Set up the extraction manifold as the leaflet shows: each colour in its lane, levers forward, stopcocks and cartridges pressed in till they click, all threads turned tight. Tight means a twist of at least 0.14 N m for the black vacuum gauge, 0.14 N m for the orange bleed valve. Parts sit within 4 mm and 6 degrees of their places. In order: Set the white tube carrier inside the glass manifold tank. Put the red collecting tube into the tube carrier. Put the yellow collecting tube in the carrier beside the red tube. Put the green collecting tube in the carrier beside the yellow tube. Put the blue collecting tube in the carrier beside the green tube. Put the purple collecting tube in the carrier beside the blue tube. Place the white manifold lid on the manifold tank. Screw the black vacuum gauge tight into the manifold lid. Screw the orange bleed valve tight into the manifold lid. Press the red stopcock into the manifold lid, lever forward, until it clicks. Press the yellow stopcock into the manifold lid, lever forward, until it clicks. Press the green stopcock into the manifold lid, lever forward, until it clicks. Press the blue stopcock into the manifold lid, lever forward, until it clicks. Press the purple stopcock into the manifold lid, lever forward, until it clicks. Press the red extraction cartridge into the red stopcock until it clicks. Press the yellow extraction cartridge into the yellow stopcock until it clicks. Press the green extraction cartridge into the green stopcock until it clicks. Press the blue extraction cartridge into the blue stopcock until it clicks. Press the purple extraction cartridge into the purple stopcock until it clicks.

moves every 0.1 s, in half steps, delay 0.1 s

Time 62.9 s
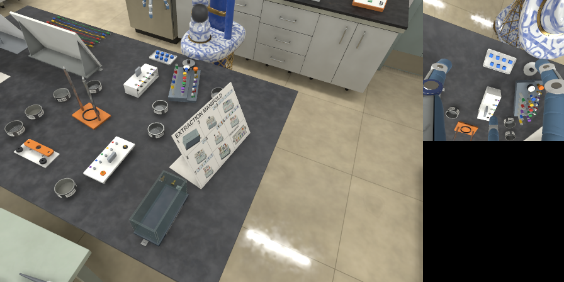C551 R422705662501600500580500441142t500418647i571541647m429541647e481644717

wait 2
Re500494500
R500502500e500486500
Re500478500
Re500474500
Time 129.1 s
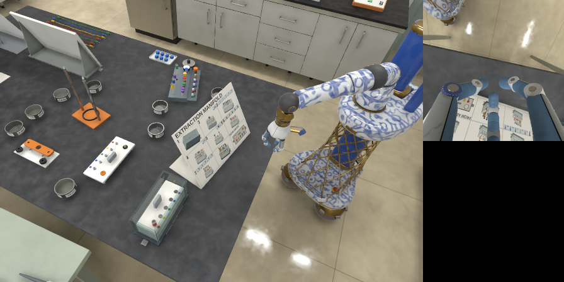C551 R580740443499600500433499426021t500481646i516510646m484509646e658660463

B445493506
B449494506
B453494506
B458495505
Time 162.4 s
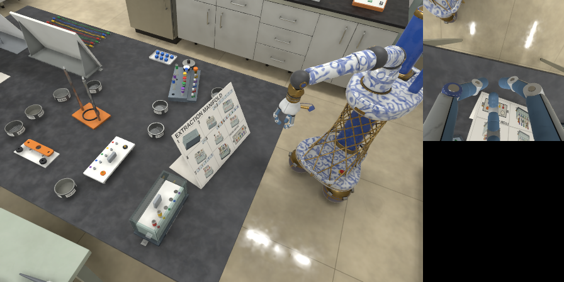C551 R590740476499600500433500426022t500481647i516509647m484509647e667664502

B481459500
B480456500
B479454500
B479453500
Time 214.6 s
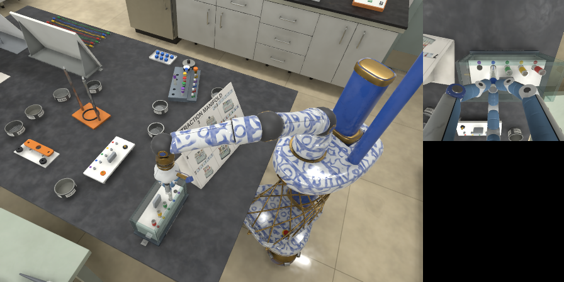C551 R467737384500600500418500443010t500487646i510506646m488506646e548661396

R498524498
R500534500i489491493
R500540500
R500540500500500498500
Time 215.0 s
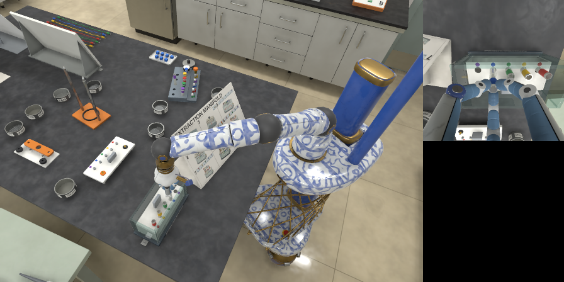C551 R467744384500600500418500443010t500487646i511506646m488507646e547664395

R500536500497500495500
R498530500496500493500
R498526502496500491500
R498524502496500491500t501512494
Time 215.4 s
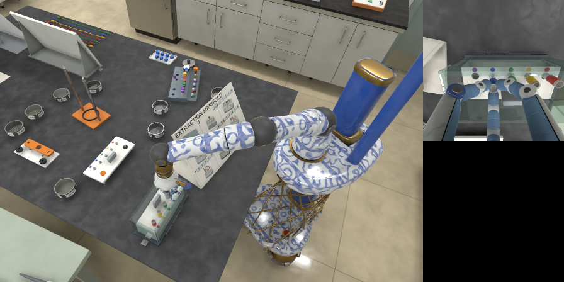C551 R467751384505600498418503443010t500487646i511506646m488507646e543670397

R498514502497500495500
R500504500
hold
hold
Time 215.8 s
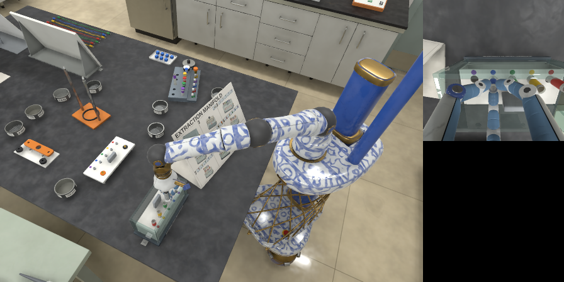C551 R467753384507600496418504443010t500487646i511506646m488507646e541672399

R500498500t500509496i491493495m508495496
R500496500t500503499i497498499m503498499
R500496500t500499500i501500500m499500500
R500494500i501501500m499501500
R500486500t500499499i501501499m498501499
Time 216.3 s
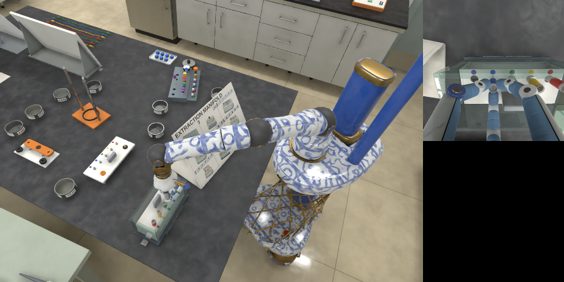C551 R467752384508600496418504443013t500485647i512507647m487507647e541672399

R500474500500500502500t500499499
R502456502503500505500e516474488
R504446499504498507500t500498500i502501500m498501500e520466488
R507454486504492507500i503502501m498501501e523470485
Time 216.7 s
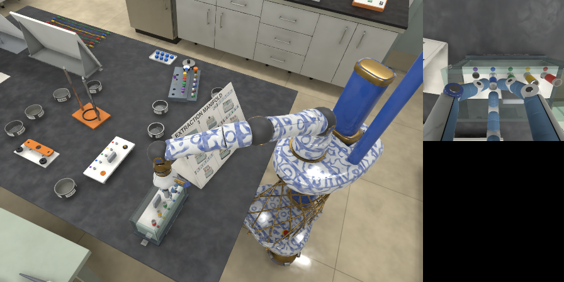C551 R467745384505600498418503443016t500484646i513508646m486508646e544666397

R508470480504486509500t500498501m498501501
R505484485i502501500
R503494493
Ri501500500
